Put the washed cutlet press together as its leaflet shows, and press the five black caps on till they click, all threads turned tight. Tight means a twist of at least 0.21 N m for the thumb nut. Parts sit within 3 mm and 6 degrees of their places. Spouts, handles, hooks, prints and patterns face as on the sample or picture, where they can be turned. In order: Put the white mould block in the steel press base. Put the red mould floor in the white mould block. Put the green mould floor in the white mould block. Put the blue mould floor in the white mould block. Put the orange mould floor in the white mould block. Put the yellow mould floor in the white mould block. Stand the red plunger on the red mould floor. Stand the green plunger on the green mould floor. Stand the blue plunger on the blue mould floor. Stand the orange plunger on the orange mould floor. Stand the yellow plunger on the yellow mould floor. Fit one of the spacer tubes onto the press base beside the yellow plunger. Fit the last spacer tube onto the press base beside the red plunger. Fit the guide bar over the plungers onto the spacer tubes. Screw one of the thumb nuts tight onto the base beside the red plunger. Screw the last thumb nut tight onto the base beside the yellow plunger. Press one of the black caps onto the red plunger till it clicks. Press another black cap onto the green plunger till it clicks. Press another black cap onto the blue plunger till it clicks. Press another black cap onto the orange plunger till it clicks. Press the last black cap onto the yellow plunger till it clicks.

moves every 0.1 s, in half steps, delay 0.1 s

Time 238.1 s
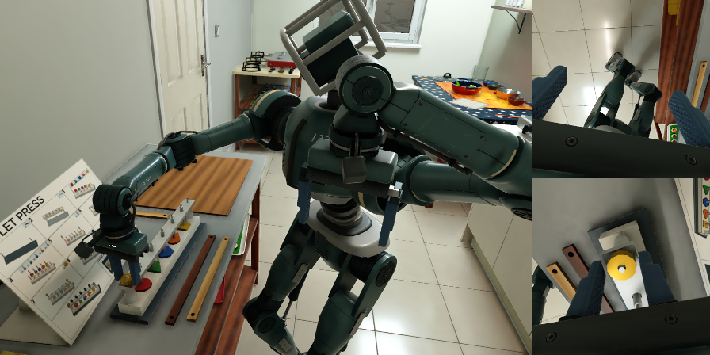C528 R424658418499600500401499513037e443606490 L533583366501600500410500544110e600562364

R500500500500392500500
R498500500500390500500
R500500500500390500500
R500500500500390500500
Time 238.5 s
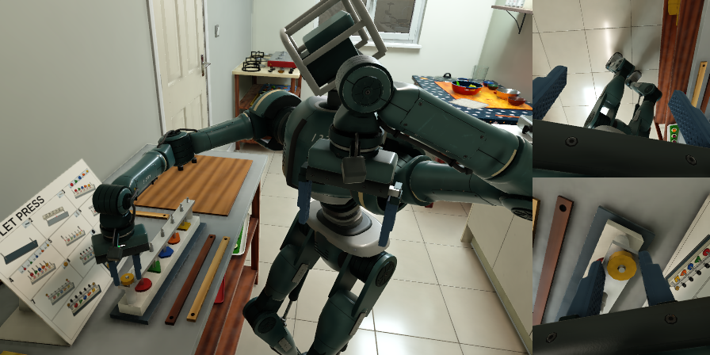C528 R424658418500600500423500437037e442605490 L533583366501600500410500544110e600562364

R500500500500390502500
R500500500500390502500
R500500500502392500500
R500500500502392500500
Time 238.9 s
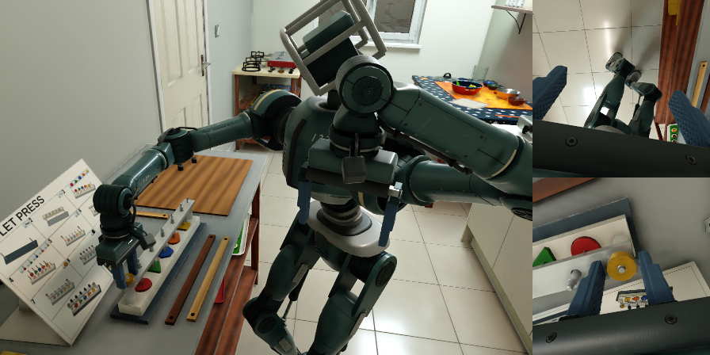C528 R424658418499600500494500400037e442603490 L533583366501600500410500544110e600562364

R500500500500390500500
R500500500500390500500
R500500500500390500500
R500500500500398500487
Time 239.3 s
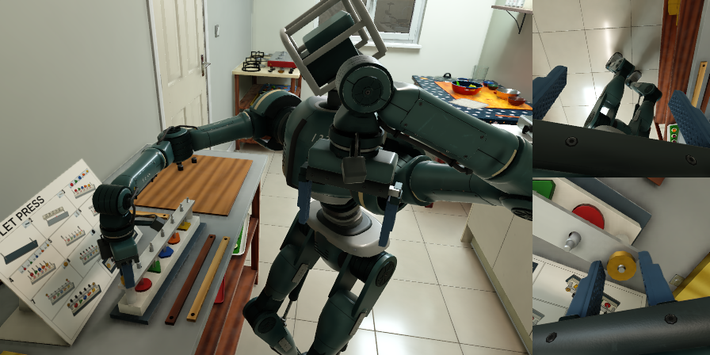C528 R424658418499600500569501427037e442602490 L533583366501600500410501544110e600562364

R500500500500436500500
R500500500500474500500
hold
hold
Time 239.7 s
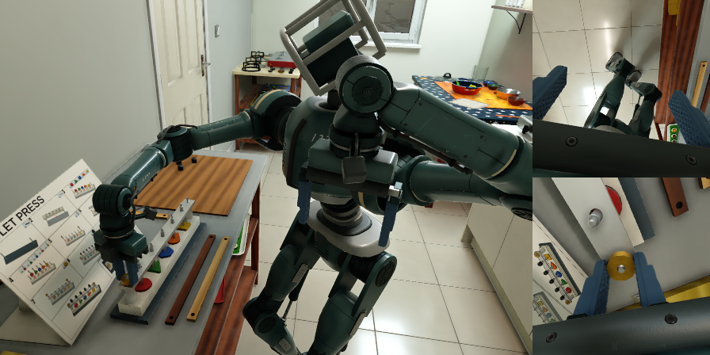C528 R424658418499600500592501460028e442602490 L533583366501600500410500544110e600562364

R500500500500546500495
R500500500500592500500e502510498
R500500500500610500500
R500500500500606500500
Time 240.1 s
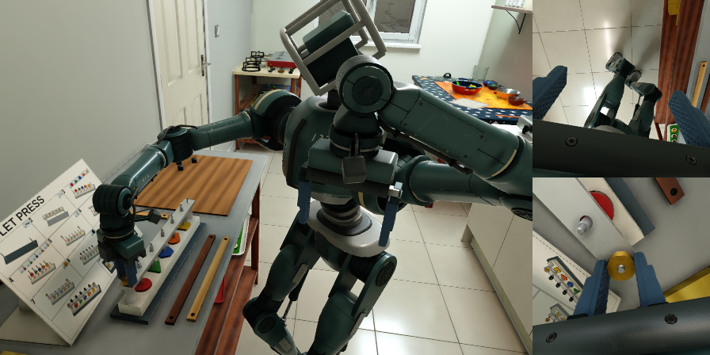C528 R424658418499600500566501425027e442603490 L533583366501600500410501544110e600562364

R500500500500578500500
R500500500500552500500
R500500500500540500500
R500500500500536500500
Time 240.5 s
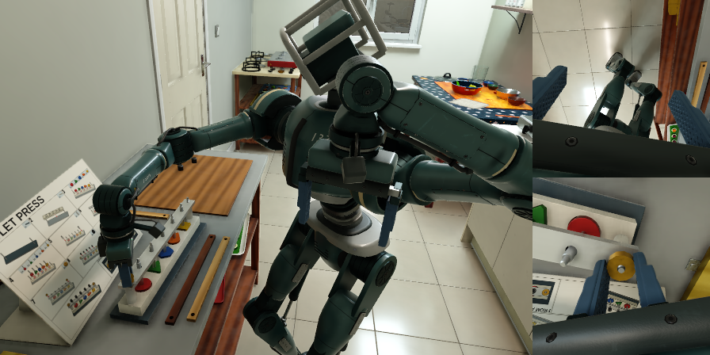C528 R424658418499600501518501402027e442604490 L533583366501600500410501544110e600562364

R500500500500536500500
R500500500500540500500
R500500500500566500500
R500500500500594500500
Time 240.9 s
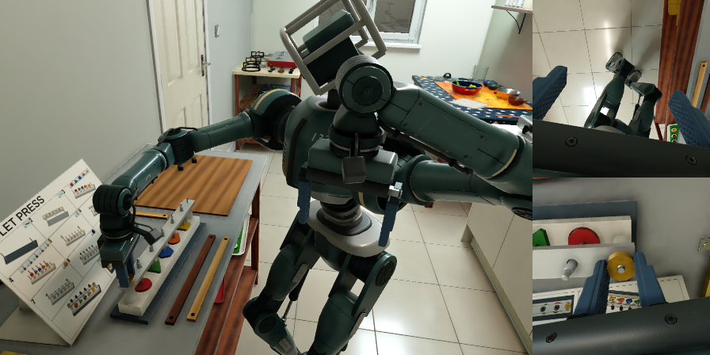C528 R424658418499600501487501401027e443604490 L533583366501600500410500544110e600562364

R500500500498606500500
R500500500498610500500
R500500500498610500500
R500500500498604500500
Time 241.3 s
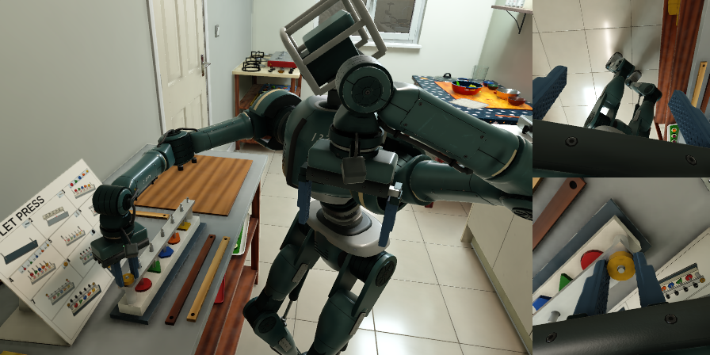C528 R424658418499600501420500440027e443605490 L533583366501600500410500544110e600562364

R500500500498580500500
R500500500500552500500e502508500
R500500500500538500500
R500500500500536500500
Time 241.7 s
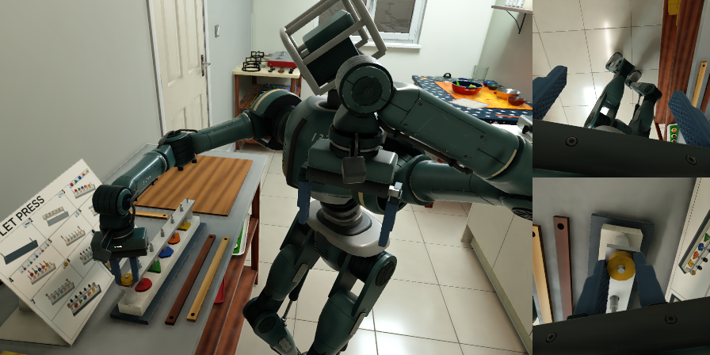C528 R424658418499600501401499489027e443606490 L533583366501600500410501544110e600562364

R500498500500536500500
R500498500500542500500
R500498500500566500500
R500500500500594500500
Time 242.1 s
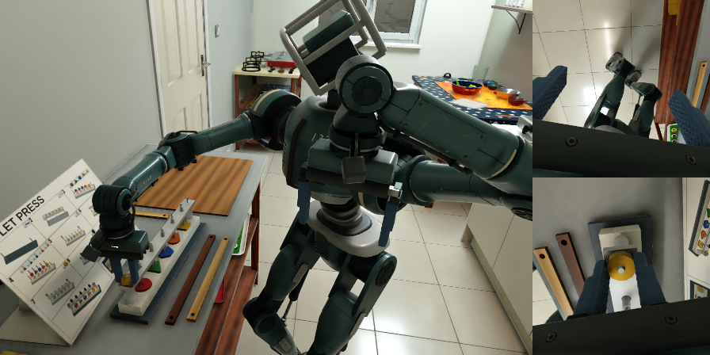C528 R424658418499600501402499521027e443607489 L533583366501600500410500544110e600562364

R500498500498608500500
R500498500498610500500
R502498500500608500500
R502498500500604500500e506516498
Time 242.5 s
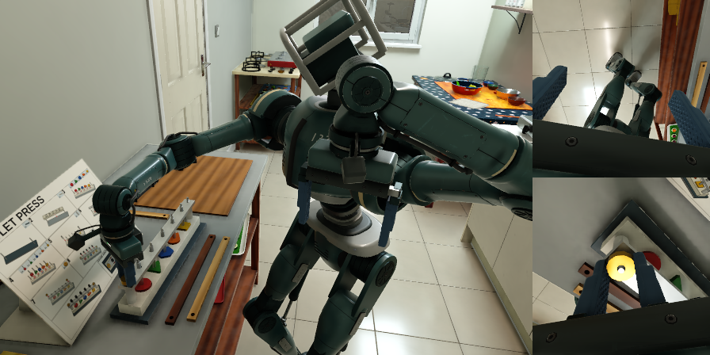C528 R424658418499600501446499584027e443608489 L533583366501600500410501544110e600562364

R502498500500580500500
R502498500500552500500
R502498500500538500500
R502498500498536500500
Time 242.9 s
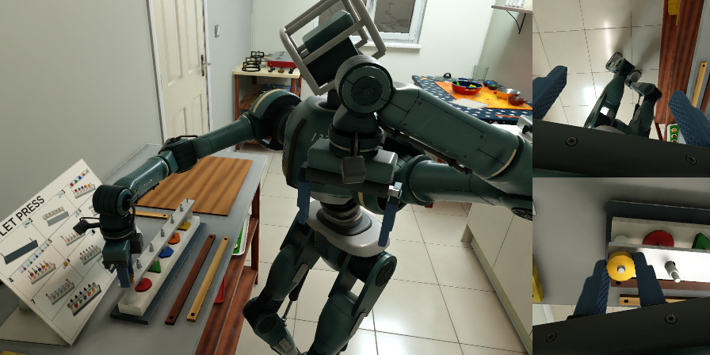C528 R424658418499600501496499600027e444610489 L533583366501600500410501544110e600562364

R502498500498536500500
R502498500500542500500
R502498500500566498500
R502498500498592498500
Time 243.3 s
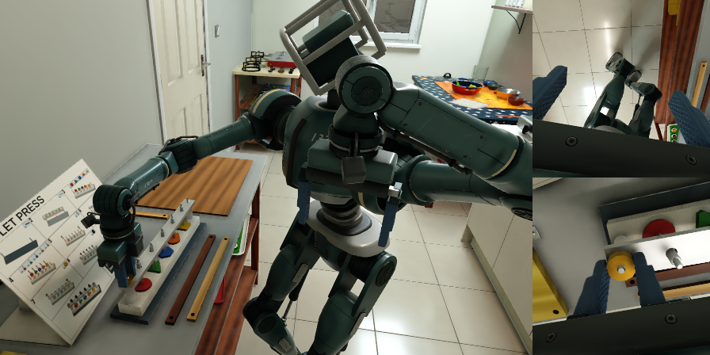C528 R424658418499600501528499596027e444611489 L533583366501600500410501544110e600562364

R502498500498606500500
R500498500500606500500
R500500500500500500500
hold
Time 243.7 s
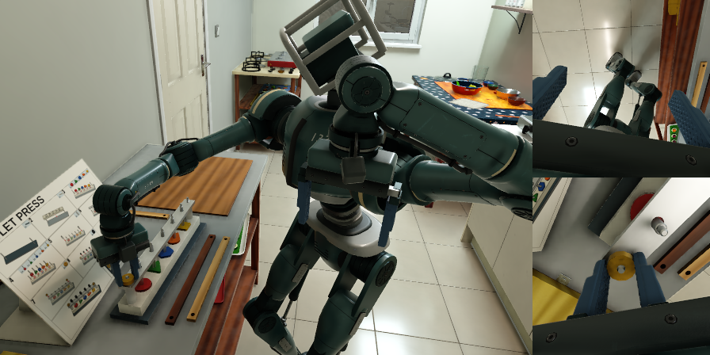C528 R424658418499600501582500558027e445612489 L533583366501600500410501544110e600562364

hold
hold
hold
R500500500500500500492
R500500500500508500500
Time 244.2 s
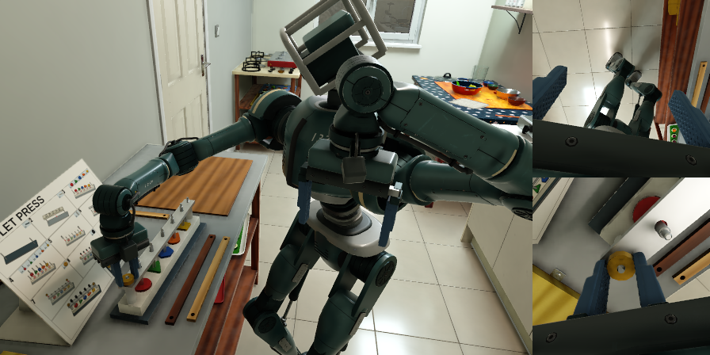C528 R424658418499600501569500572027e445612489 L533583366501600500410500544110e600562364

R500500500500516500500
hold
R500500500500506500500
hold
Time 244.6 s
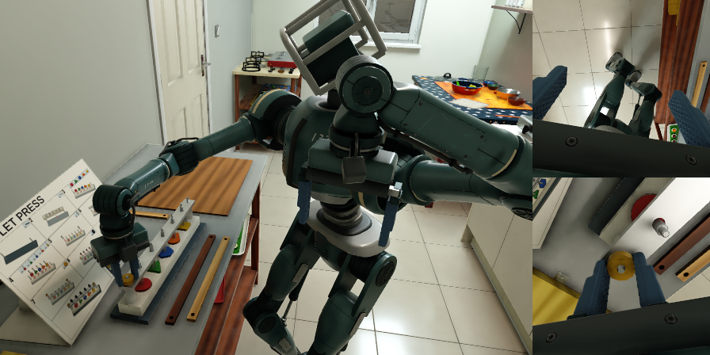C528 R424658418499600501574500567027e445612489 L533583366501600500410500544110e600562364

hold
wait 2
R500500500500512500500
R500500500500520500500
hold
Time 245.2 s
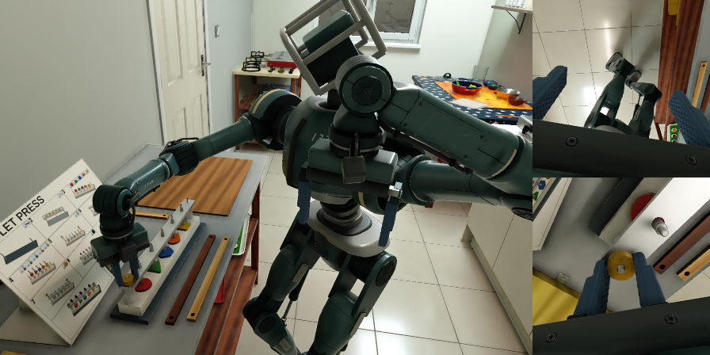C528 R424658418499600501577500563027e445612489 L533583366501600500410500544110e600562364

R500500500500506500500
hold
hold
R500500500500502500510
hold
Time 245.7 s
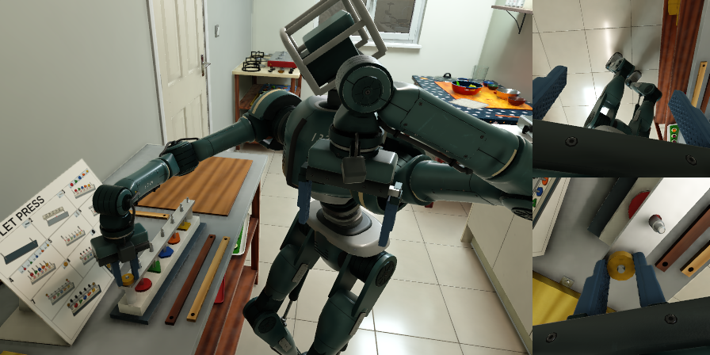C528 R424658418499600501579500561027e445612489 L533583366501600500410500544110e600562364

R500498500
hold
hold
hold
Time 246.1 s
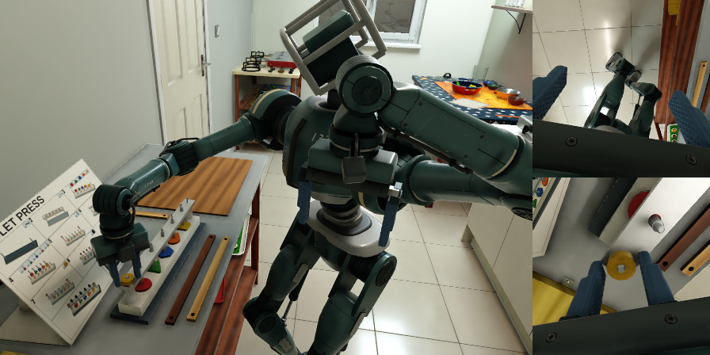C528 R424658418499600501580500560037e445612489 L533583366501600500410500544110e600562364

R500480500
R500460500
R500452500
R500460502
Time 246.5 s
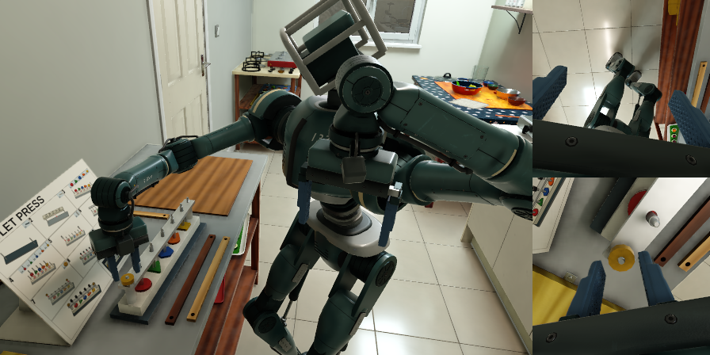C528 R424651418499600501580500560037e444609488 L533583366501600500410500544110e600562364

R500476500
R500492500
hold
hold
B498499503
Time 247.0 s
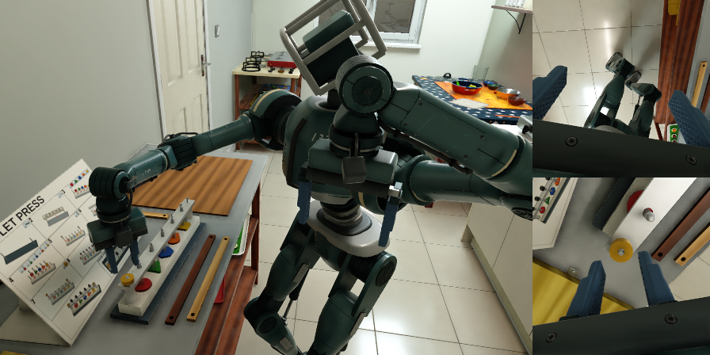C528 R424648418499600501580500560037e444607488 L533583366501600500410500544110e600562364

B492495513
B484489528
B475483543
B468477554
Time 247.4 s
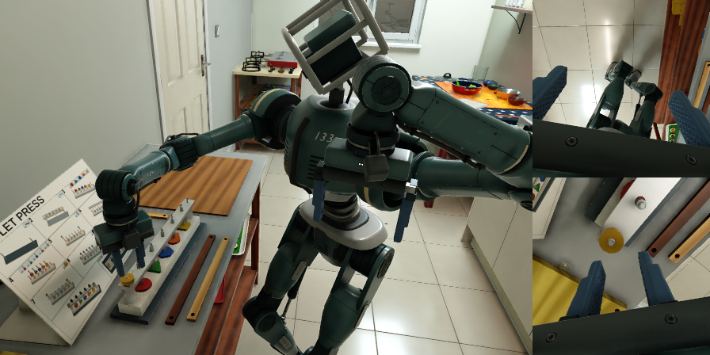C528 R432648415499600501575500566037e447607487 L545583371501600500407501537110e612562375

B463473563
B460471569
B459470572
B459470572
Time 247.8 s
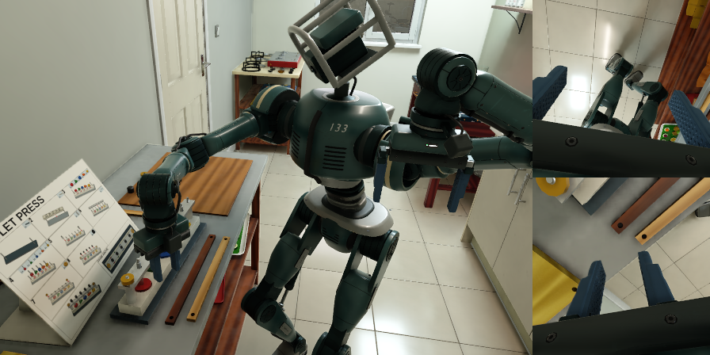C528 R455648412499600501560500580037e455607485 L574583392500600500401500517110e639562410

B461471569
B465474562
B470478552
B476484540
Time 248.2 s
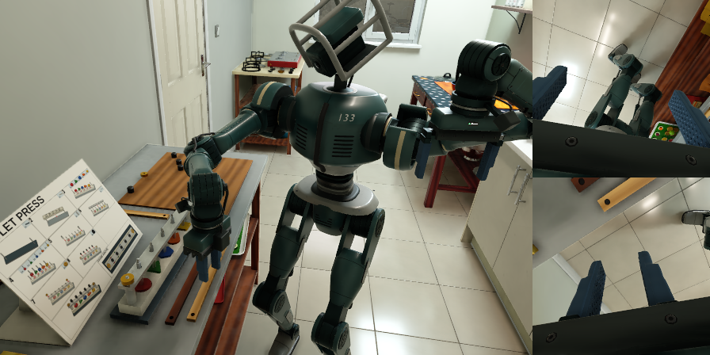C528 R477648414499600500544500590037e463607485 L597583417500600500400500498110e658562446

B484490527
B493495513
hold
hold
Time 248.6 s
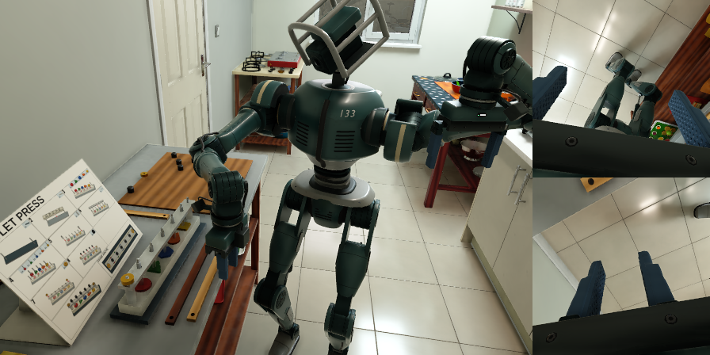C528 R482648415499600500539500592037e465607485 L603583424500600500400500493110e662562456

hold
hold
hold
hold
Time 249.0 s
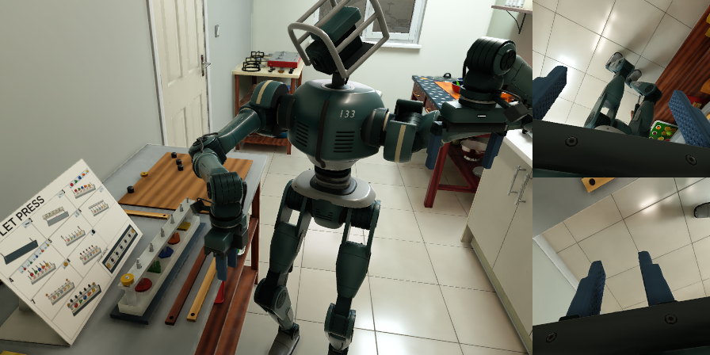C528 R482648414499600500539500592037e465607485 L603583424500600500400500493110e661562456

R492490514500494500500
R483480532500486500506
R465482556500476500500e435490545
R454490577500468500500e416482564
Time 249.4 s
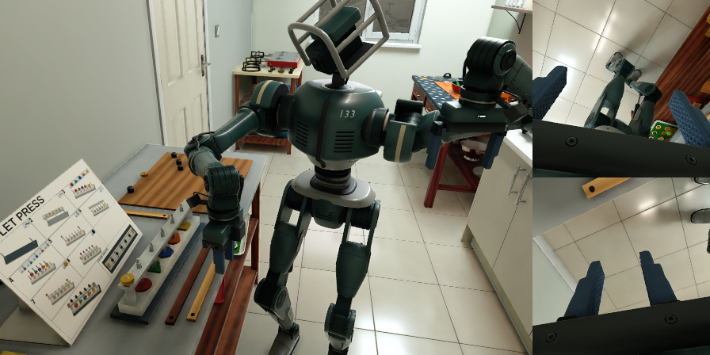C528 R479645421499600500529500596043e457607491 L603583424500600500400500493110e661562456

R449496591500466500500e413486578
R449500595501464498500
R446504596501464498500
R446506596501464498500
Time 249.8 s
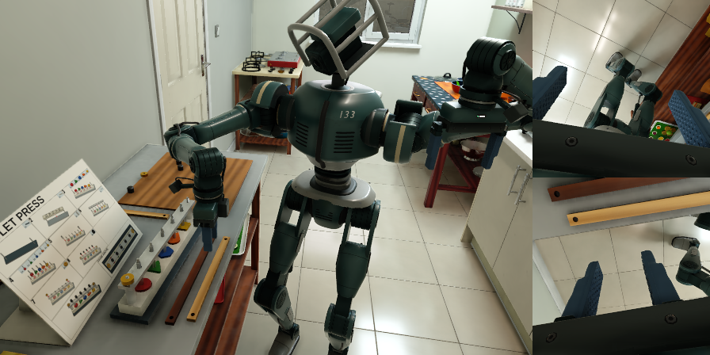C528 R467645441499600499504501600043e440606509 L603583424500600500400500493110e661562456

R446508596503462499500
R445508593502462501500
R445506593500464500500
R447506594500464500500
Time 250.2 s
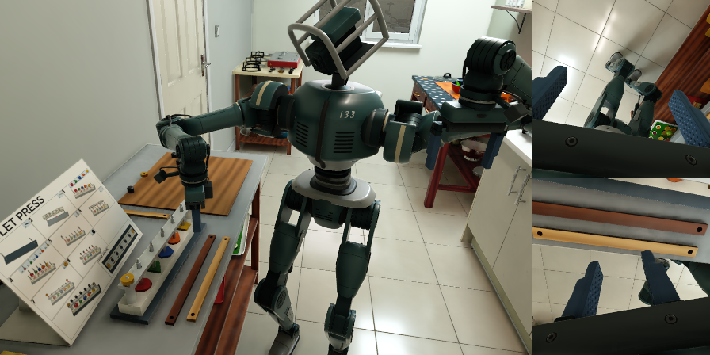C528 R456646462499600499476501597043e430606531 L603583424500600500400500493110e661562456

R447506594500464500500
R447508594501464498500
R445508593501464498500
R445506593502464501500
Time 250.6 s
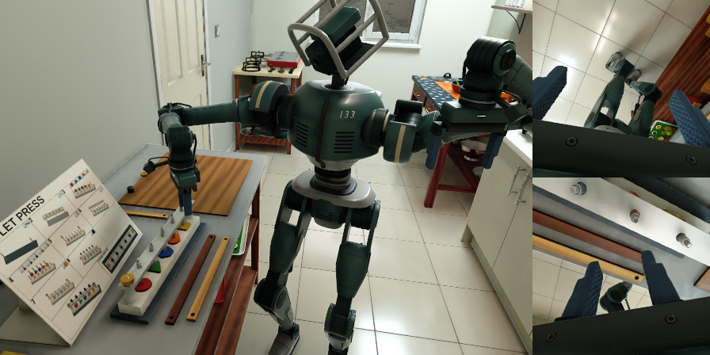C528 R444648483500600499450501587043e427603555 L603583424500600500400500493110e661562456

R447506594502464501500
R448506592500464500500
R445506593500464500500
R445506593500462500500
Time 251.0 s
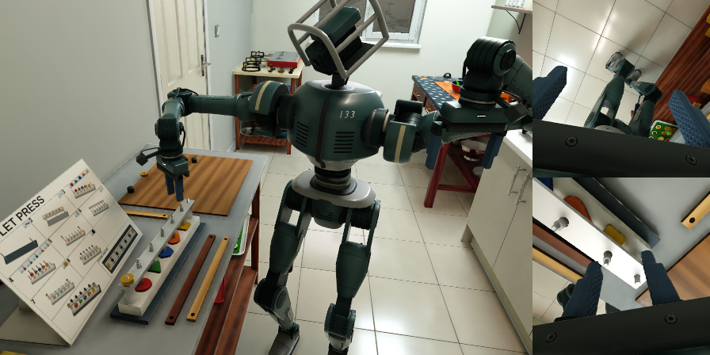C528 R433649503500600499429500570043e431595578 L603583424500600500400500493110e661562456

R445508593500462500500
R445508593500464500500
R445506593499464502500
R445506593499464502500
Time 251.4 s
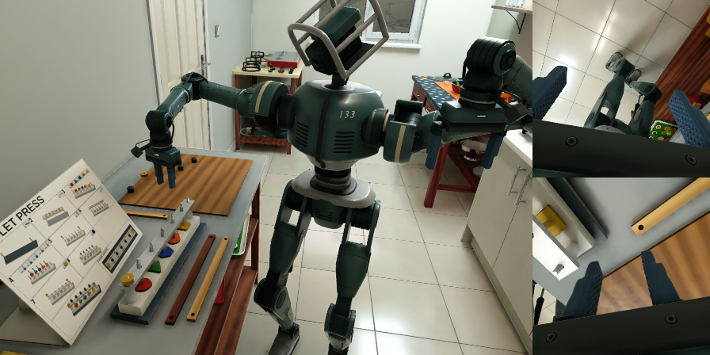C528 R421651524500600499412500548043e441585596 L603583424500600500400500493110e661562456

R445506593502464501500
R445506593502462501500
R446506592500462500500e536484535
R447508594500464500500e531494530
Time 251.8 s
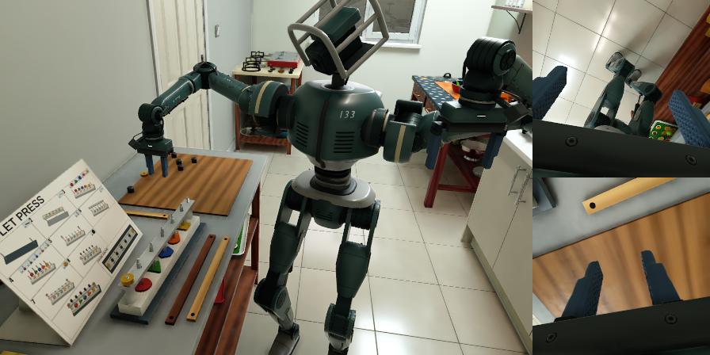C528 R409652544500600499403501523043e450579605 L603583424500600500400500493110e661562456

R447508594501464503500
R445506593501462503500
R445506593500462500500
R445508593500462500500
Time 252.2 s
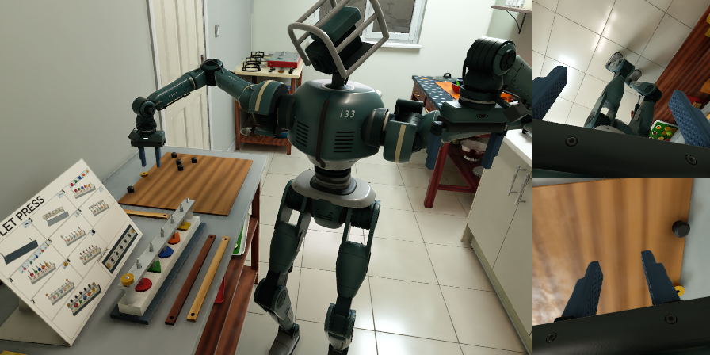C528 R398653565501600499400501495043e455578609 L603583424500600500400500493110e661562456

R445512593501462503500
R446518592501462503500e496520503
R448530588502464501500
R451542583502464501500
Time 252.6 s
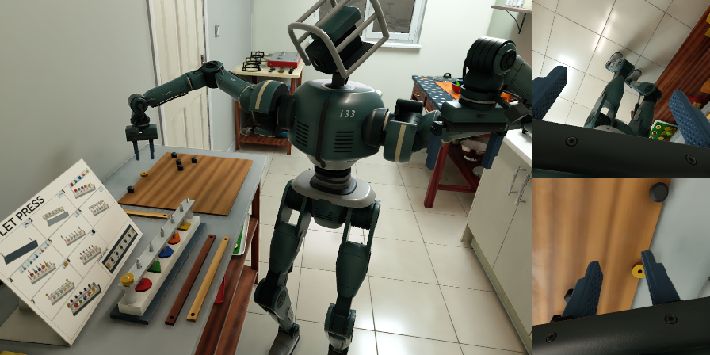C528 R386658585501600499405500469043e454582609 L603583424500600500400500493110e661562456

R461560568502464501500
R471570550502466501500
R482564529501476503500
R493548512501486503500
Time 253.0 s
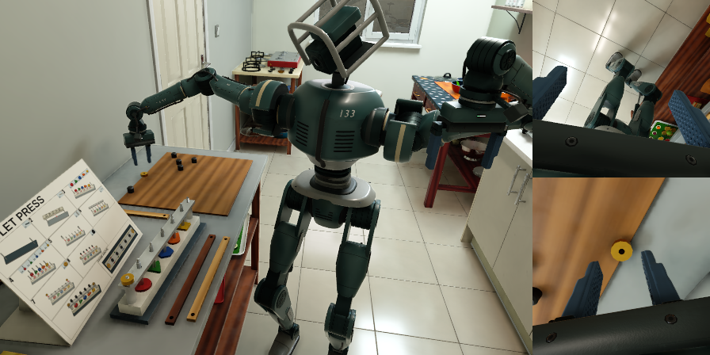C528 R380671597500600500415500447043e448587605 L603583424500600500400500493110e661562456

R499524502
hold
hold
R500500500
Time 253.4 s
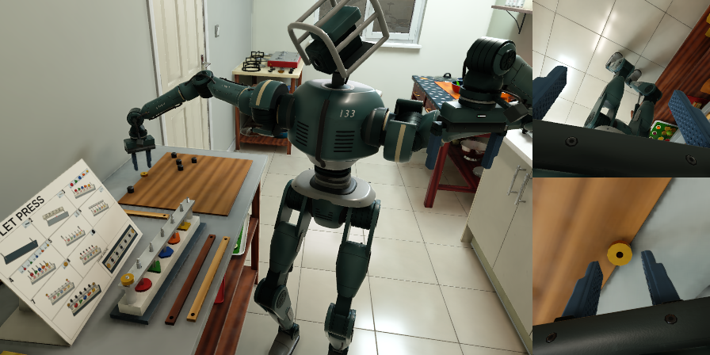C528 R380674597500600500416500445043e448588604 L603583424500600500400500493110e661562456

R500504500500498500500
R502520501500492500500
R504534502500486500500
R502536501500488500500e492518494
R501530498
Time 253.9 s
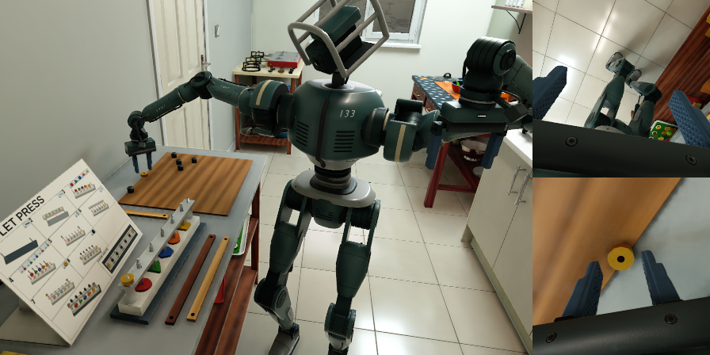C528 R380679597500600500420500440043e446591603 L603583424500600500400501493110e661562456

R500516500
R500504500
hold
R500500500500500500460
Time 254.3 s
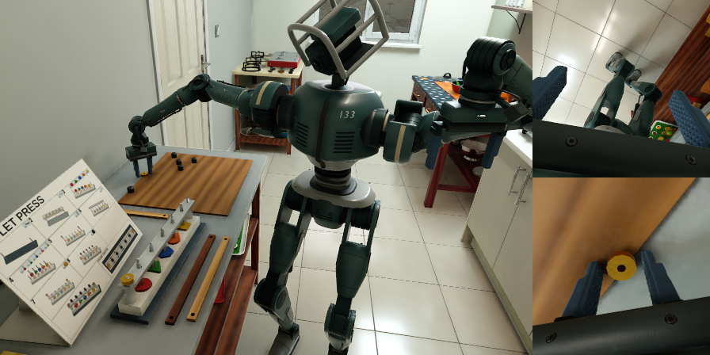C528 R380683597500600500421500439043e446591602 L603583424500600500400500493110e661562456

R500500500500500500460
R500502500500500500460
hold
hold
